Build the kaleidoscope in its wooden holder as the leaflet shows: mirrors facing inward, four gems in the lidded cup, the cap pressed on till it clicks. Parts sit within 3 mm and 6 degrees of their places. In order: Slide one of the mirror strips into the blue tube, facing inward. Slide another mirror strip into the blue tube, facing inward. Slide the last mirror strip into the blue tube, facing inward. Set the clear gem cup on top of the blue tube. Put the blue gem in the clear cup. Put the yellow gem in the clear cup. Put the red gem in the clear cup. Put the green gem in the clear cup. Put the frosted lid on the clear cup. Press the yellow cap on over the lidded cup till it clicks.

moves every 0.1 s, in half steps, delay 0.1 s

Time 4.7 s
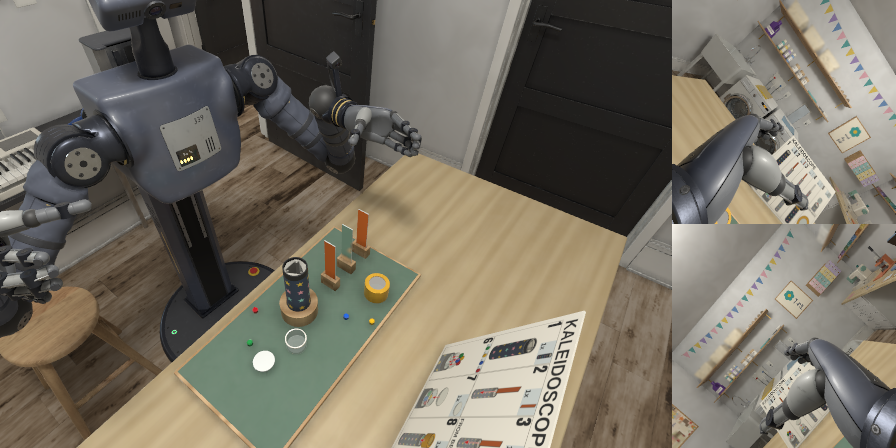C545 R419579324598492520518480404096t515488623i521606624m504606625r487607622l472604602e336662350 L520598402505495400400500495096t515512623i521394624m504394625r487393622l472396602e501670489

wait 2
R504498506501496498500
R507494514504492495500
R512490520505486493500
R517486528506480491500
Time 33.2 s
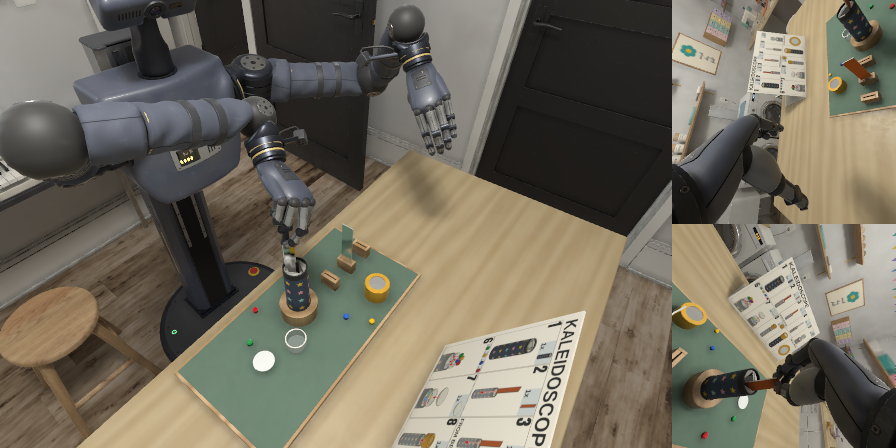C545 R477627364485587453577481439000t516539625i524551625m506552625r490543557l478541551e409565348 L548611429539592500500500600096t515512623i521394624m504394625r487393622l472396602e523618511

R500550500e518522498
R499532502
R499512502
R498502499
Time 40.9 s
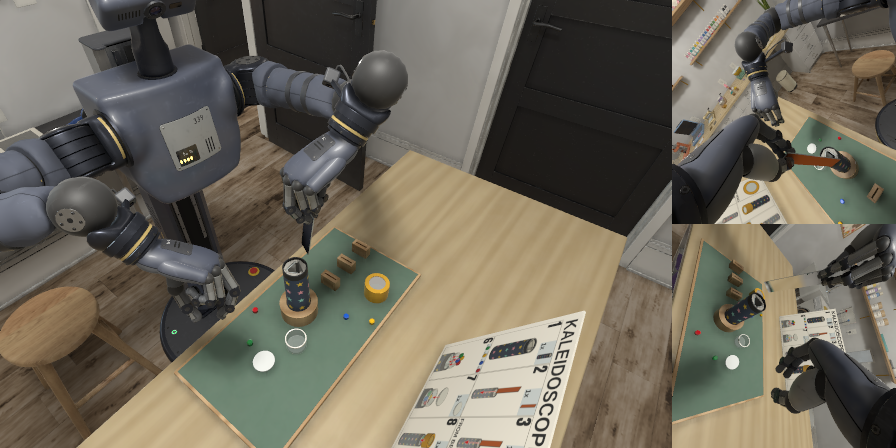C545 R449626328511593464596499528022t515528625i524566626m507566626r490540566l479539560e344591328 L486603356498600493588505547000t515460624i524447626m506448626r490459558l478459552e505597435

L501518492501504503500
L503508499
hold
L498500499500500500500
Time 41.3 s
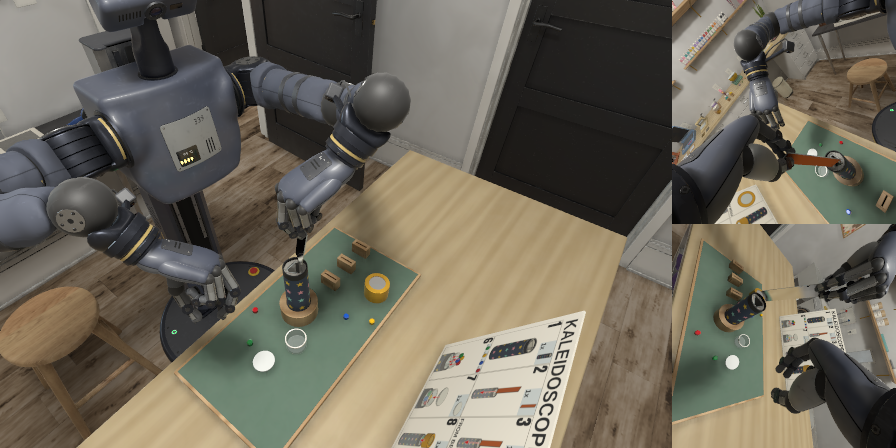C545 R450626328511593464596499528022t515528625i524566626m507566626r490540566l479539560e344591328 L485606353495600496590506544000t515460624i524447626m506448626r490458557l478459552e502597431

L500500500
hold
hold
hold
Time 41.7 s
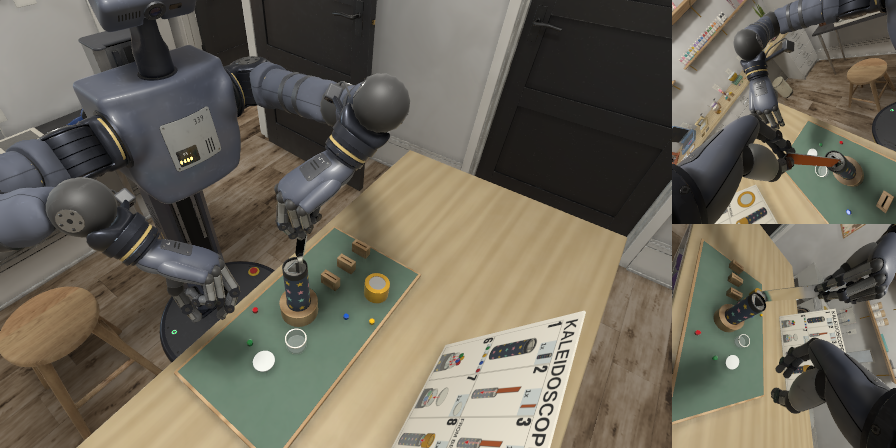C545 R449626328511593464596499528022t515528625i524566626m507566626r490540566l479539560e344591328 L485607353495600496590506543000t515460624i524447626m506448626r490458557l478459552e501597431

L500510500502502505500
L503520499503504508500
L503522499
L503518499
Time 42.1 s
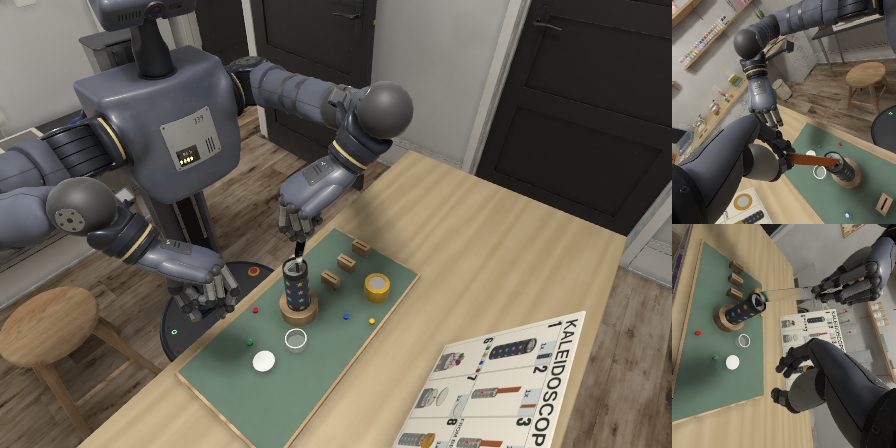C545 R449626328511593464596499528022t515528625i524566626m507566626r490540566l479539560e344591328 L485609353492600497590509542000t515460624i524447626m506448626r490458557l478459552e501598430

L506510502
L509502506
L505498509491500496500
L497496512481500493500i498505498r500499500
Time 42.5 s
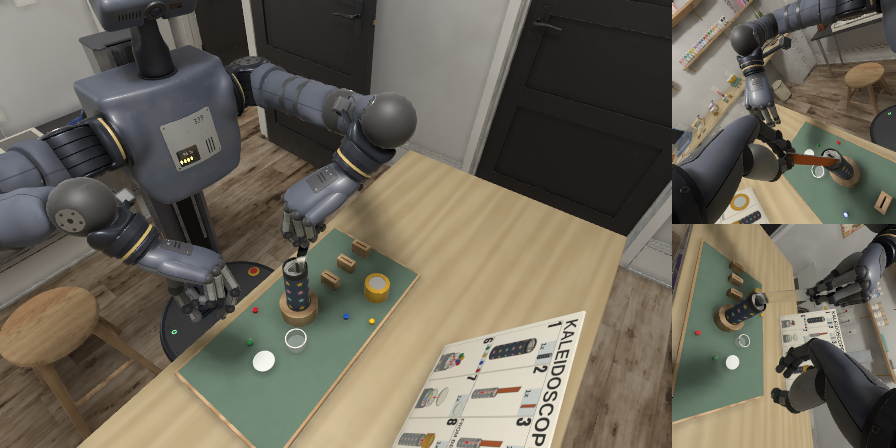C545 R449626328511593464596499528022t515528625i524566626m507566626r490540566l479539560e344591328 L486611353492600497590509542000t515460624i524447626m506448626r490458557l478459552e502600430

L491494522476506490500
L486496531472512489500
L482500534472510489500
L485506533476504490500
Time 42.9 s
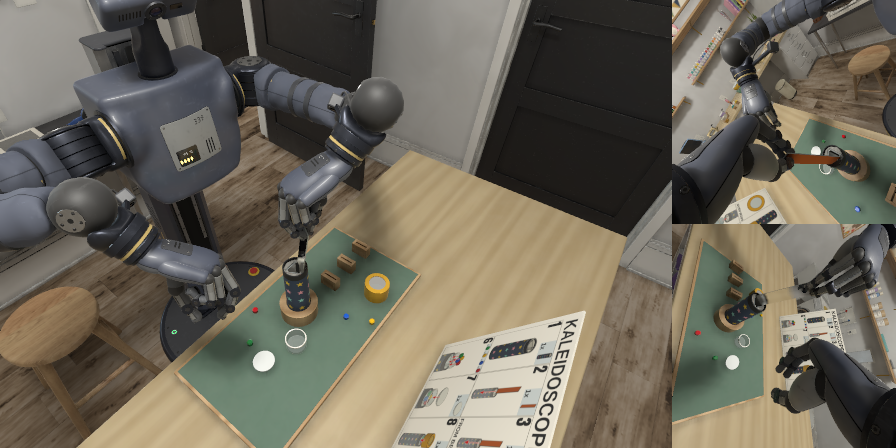C545 R449626328511593464596499528022t515528625i524566626m507566626r490540566l479539560e344591328 L484610357498598480593509536000t515460624i523448626m506448626r490457557l478459552e510606438

Re500498500 L484510528480498492500e531528547
L486510525483494493500
L490506515
L496502505497498501500
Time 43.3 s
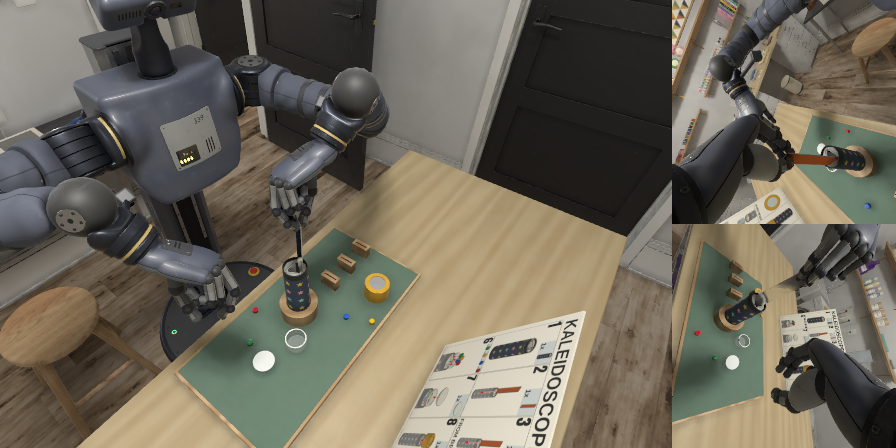C545 R449626328511593464596499528022t515528625i524566626m507566626r490540566l479539560e343591328 L481612363506593464593508536000t515460624i523448626m506448626r490457557l478459552e516613448

hold
hold
L500522500
L499544502
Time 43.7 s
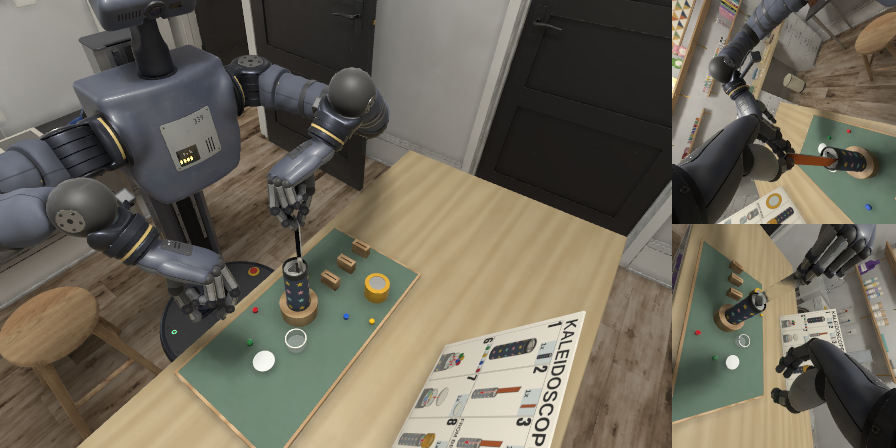C545 R449626328511593464596499528022t515528625i524566626m507566626r490540566l479539560e343591328 L481612363506593463593509536000t515460624i523448626m506448626r490457557l478459552e517613449

L502558501
L500564500
L500568500
L500564500
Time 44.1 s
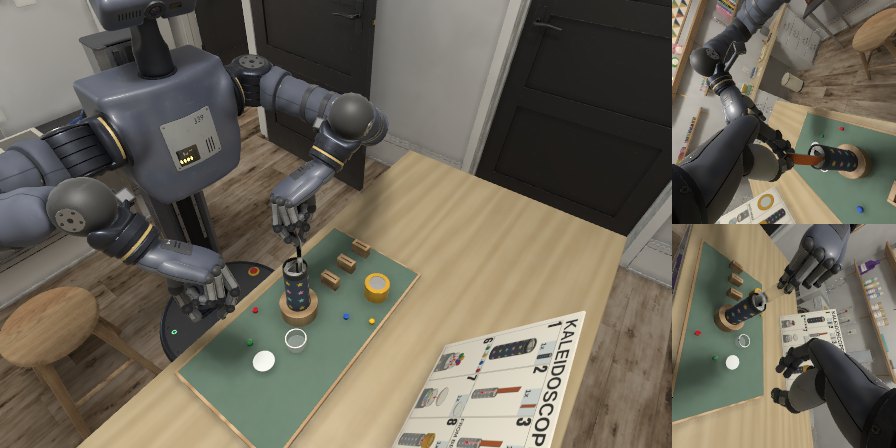C545 R449626328511593464596499528022t515528625i524566626m507566626r490540566l479539560e343591328 L481624363506593463593509536000t515460624i523448626m506448626r490457557l478459552e517621452

L499552502
L499538502
L500520500
hold
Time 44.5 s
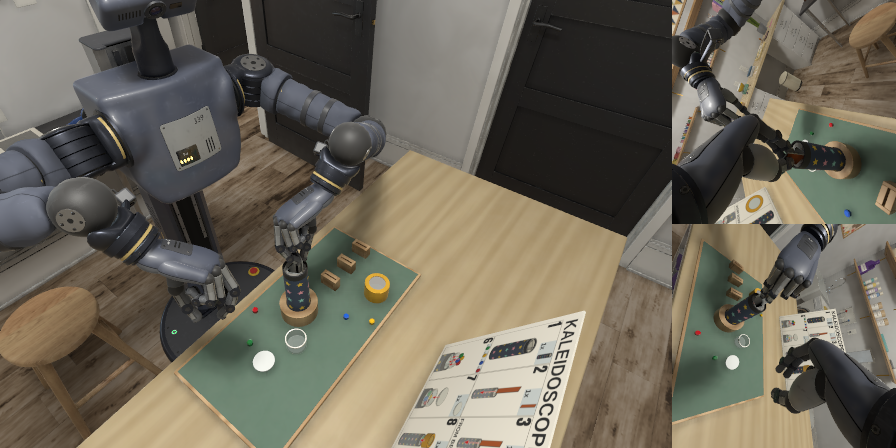C545 R449626328511593464596499528022t515528625i524566626m507566626r490540566l479539560e343591328 L481636363506593463593509536000t515460624i523448626m506448626r490457557l478459552e517629455

hold
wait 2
Rt500497500i500503500m500503500 Lt501493498i500503498m500503498
Rt500488500i500511500m500511500 Lt500498500i500501500m500501500
Rt500480500i500519500m500519500 Lt500501500i500499500m500499500
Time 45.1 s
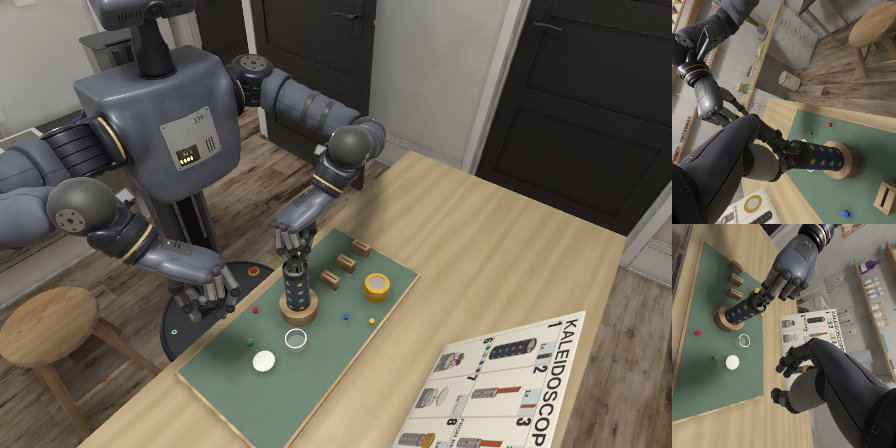C545 R449626328511593464596499528025t515527625i524567626m507567626r490540566l479539560e343591328 L481637363506593463593509536000t515461624i524447625m507448626r490457557l478459552e517629455

Lt500502500i499498500m500498500
Rt500490499 Lt500503500i500497500m500497500
Lt500504500i500495500m500496500
Lt500510500i500489500m500489500r500500503l500500502
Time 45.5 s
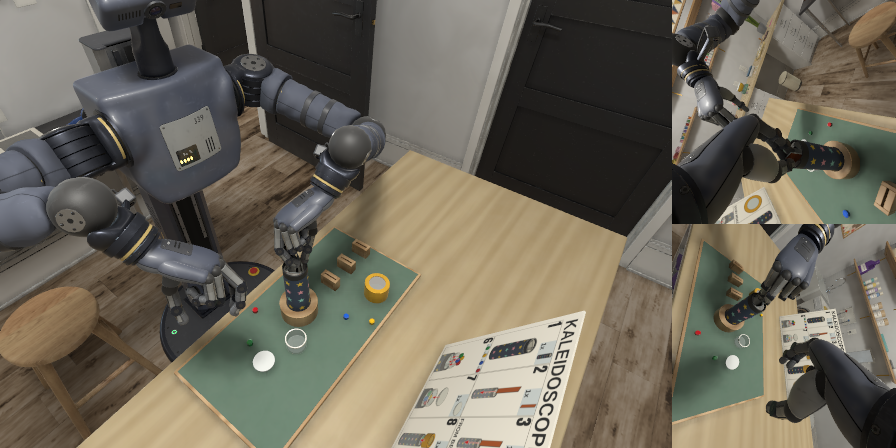C545 R449626328511593464596499528061t515509625i524585626m507585626r490540566l479539560e343591328 L481637363506593463593509536003t515463625i523445626m507445626r490457557l478459552e517629455

Lt500508500r500502506l500500503
Lr500501504l500501503
Lr500500503l501503504
Lr500500502l501502504
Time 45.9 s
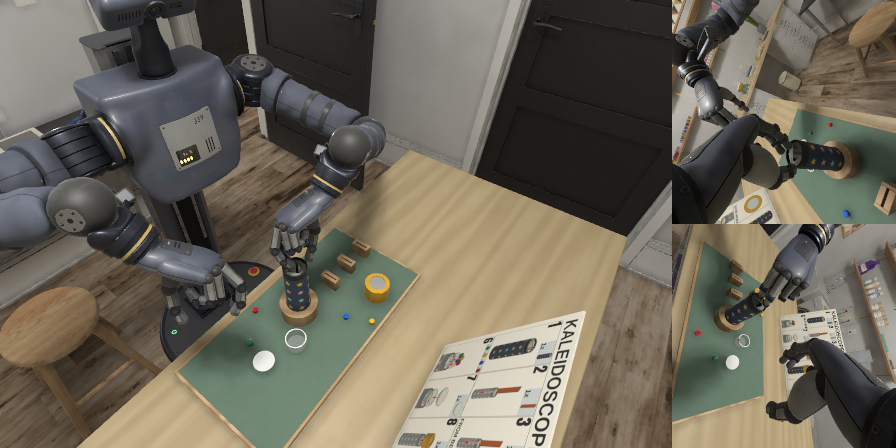C545 R449626328511593464596499528061t515509624i524585626m507585626r490540566l479539560e343591328 L481637363506593463593509536021t515471625i523435626m507435626r490459562l478459555e517629455

Ll501501504
Lr500500502l500500502
Lr500500502l500500502
R502502501 L499496502l500500501
R515516506502502501500 L502480505501496498500r500501501
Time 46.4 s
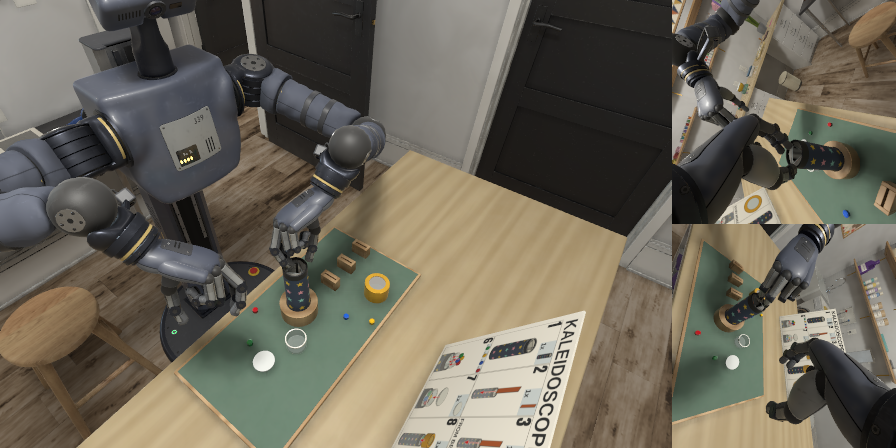C545 R449626328511593464596499528061t515509624i524585626m507585626r490540566l479539560e343591328 L481637363506593463593509536022t515472625i523434626m507435626r490459564l479461559e517629455

R531532514506504502500 L506462511501488498500r500501501
R548548521510508502500 L518456526501478498500e519468527
R559560526514510503500 L530458544501470496500
R564568530514510503500 L535464557503468497500
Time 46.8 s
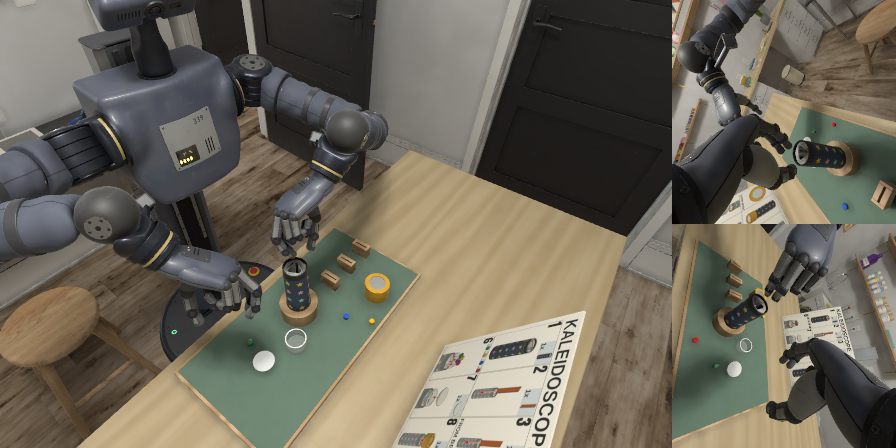C545 R455633331508594468597499524061t515509624i524585626m507585626r490540566l479539560e350590326 L483630366510593465589507545022t515472625i523434626m507435626r490460566l479461560e519625457

R564570530514510501500e574502488 L538470560503466499500
R561572526514510501500e570504491 L540478561503466497500
R555574524514510501500e571514494 L539482563503466497500
R549572522514510501500e564524495 L541488566503466497500
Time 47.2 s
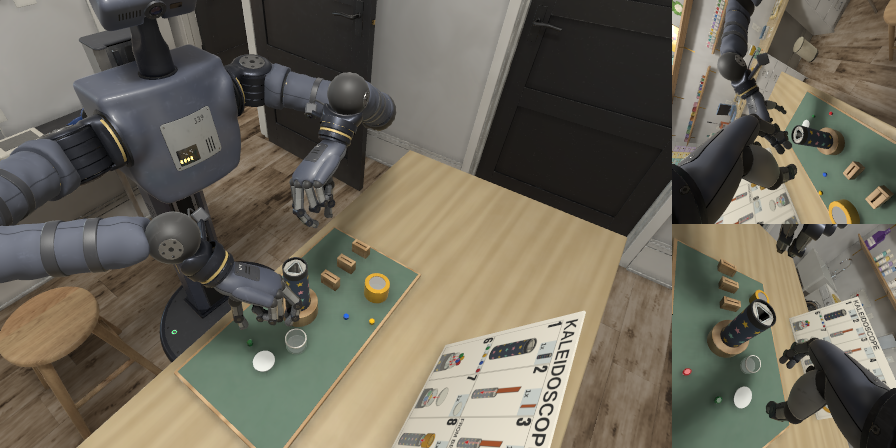C545 R469649337504598479599500517061t515509624i524585626m507585626r490540566l479539560e367590324 L491623380521593470575504566022t515472625i523434626m507435626r490460566l479461560e524620471

R540568518513508501500e553526497 L541494564503466497500
R525552512508506501500 L537504558503468497500
R513536505506504500500 L531512551501470496500
R506520502 L521518534501478498500
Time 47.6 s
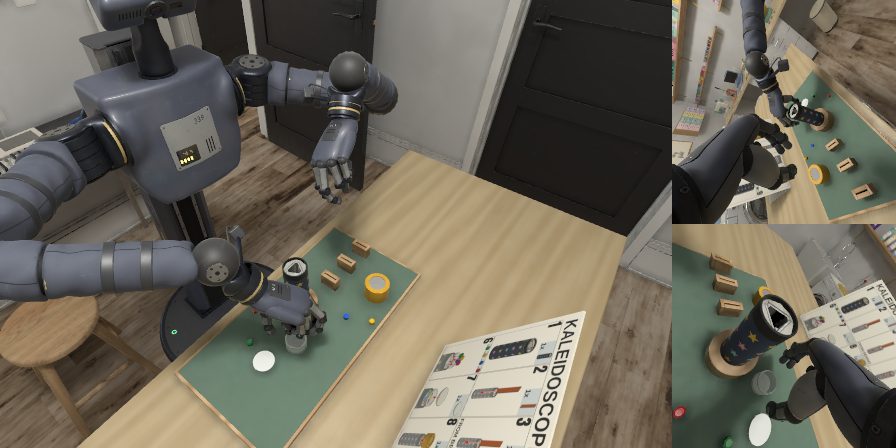C545 R478663342501599488599501510061t515509624i524585626m507585626r490540566l479539560e379595323 L501622394530593479555501584022t515472625i523434626m507435626r490460566l479461560e526618485

L512522518503486499500
R501500498 L504514506503492499500
R501500498500502500500
L500500500
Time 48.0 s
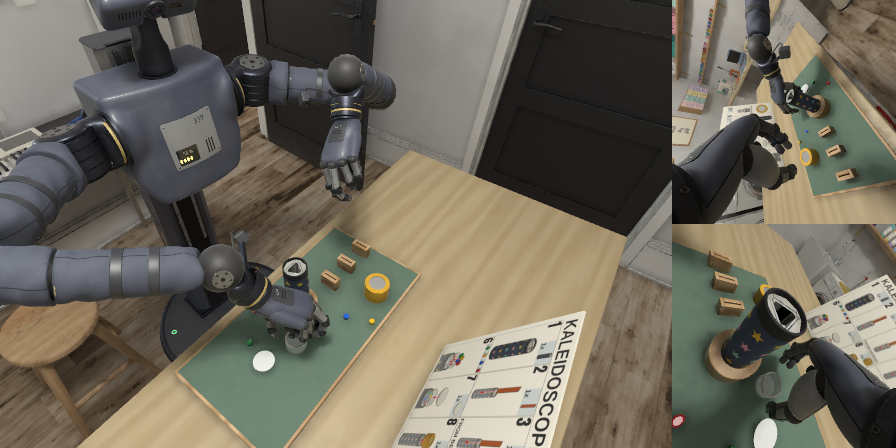C545 R479666342501599490600500510061t515509624i524585626m507585626r490540566l479539560e380597323 L504626399533593484544500590022t515472625i523434626m507435626r490460566l479461560e526619492

hold
R499502502
R499516502
R498530499
